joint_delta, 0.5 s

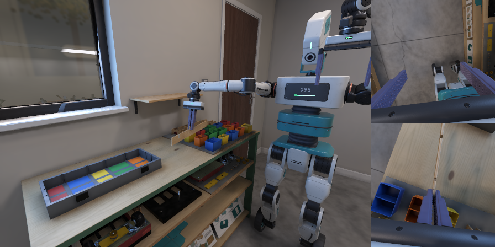R joints 98 -4 94 76 -84 -87 -84, 534 -506 134, 25 5 -97, 20 -98 0, 5. L joints 152 23 -124 80 -36 100 -136, 414 150 413, 0 0 -100, 0 -100 0, 128. Torso joints 386. Base. Camera 1298 193 443, -69 -67 -26, -69 72 -2

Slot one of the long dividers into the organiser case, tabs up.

R500502500496499500502495 L498499500498500500499500 B528500500
